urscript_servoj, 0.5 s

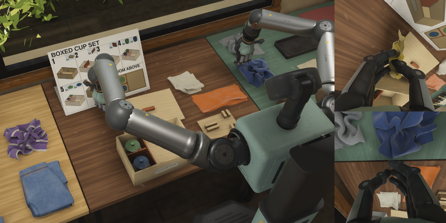R joints 111 33 -118 81 -70 14 -42, 648 -250 106, 14 0 -99, -99 -1 -14, 0, tips 0 -7 145, 23 3 146, 0 7 148, -23 2 146. L joints 123 53 -133 77 -70 28 -127, 597 447 133, 10 -15 -98, 50 -85 18, 0, tips 0 12 144, 23 5 144, 0 -6 148, -23 -2 145. Torso joints 613. Base. Camera -522 772 1554, 55 -30 -78, -42 -91 5
servoj([1.9379, 0.5728, -2.0651, 1.4198, -1.2281, 0.2434, -0.7374]) # right
rq_move(255) # right
set_thumb([0.000, -0.007, 0.145]) # right
set_index([0.023, 0.003, 0.146]) # right
set_middle([0.000, 0.007, 0.148]) # right
set_ring([-0.023, 0.002, 0.146]) # right
servoj([2.1487, 0.9249, -2.3264, 1.3418, -1.2156, 0.4936, -2.2171]) # left
rq_move(255) # left
set_thumb([0.000, 0.012, 0.144]) # left
set_index([0.023, 0.005, 0.144]) # left
set_middle([0.000, -0.006, 0.148]) # left
set_ring([-0.023, -0.002, 0.145]) # left
set_torso([0.613])
set_base([0.000, 0.000, 0.0000])

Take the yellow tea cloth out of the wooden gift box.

servoj([1.9389, 0.5725, -2.0649, 1.4191, -1.2291, 0.2445, -0.7380]) # right
set_thumb([0.000, -0.004, 0.144]) # right
set_middle([0.000, 0.004, 0.147]) # right
servoj([2.1195, 0.9991, -2.2867, 1.3458, -1.2248, 0.4659, -2.2730]) # left
set_thumb([0.000, 0.003, 0.140]) # left
set_index([0.023, 0.004, 0.145]) # left
set_middle([0.000, 0.004, 0.144]) # left
set_ring([-0.023, 0.000, 0.145]) # left
set_base([0.000, 0.000, -0.0003])
